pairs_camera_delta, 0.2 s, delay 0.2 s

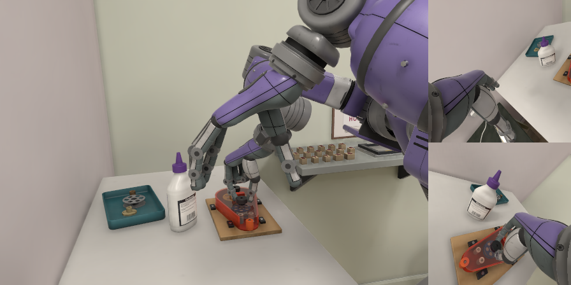R 62 118 792, 5 97 24, -76 -12 64, 8, tips 9 31 124, 20 63 126, 6 44 64, -10 42 57. L 42 44 459, 5 97 23, 98 0 -21, 96, tips 15 12 123, 21 -106 124, 4 -106 125, -13 -107 122. Base. Camera 1261, -5 -97 -23

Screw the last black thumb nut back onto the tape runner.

R: position x=-2 y=+1 z=-4 rotation rx=-0.5 ry=-0.2 rz=-0.3 grip=+5 thumb thumb_x=+1 thumb_y=-4 thumb_z=+0 index index_x=+1 index_y=+3 index_z=+0 middle middle_x=+0 middle_y=+0 middle_z=+2 ring ring_x=+0 ring_y=+0 ring_z=+1 | L: position x=+0 y=+0 z=-1 rotation rx=+0.0 ry=+0.0 rz=+0.0 | base forward=+0 left=+0 turn_left=+0.0
